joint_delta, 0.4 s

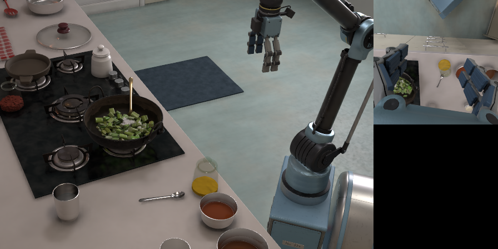R joints -50 -14 53 -1 90 16, 478 256 1314, 0 -1 -100, -57 82 0, 103. Camera 311 1741 2144, 21 -77 -60, -95 -29 5

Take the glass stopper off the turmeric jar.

R474587519502494237492
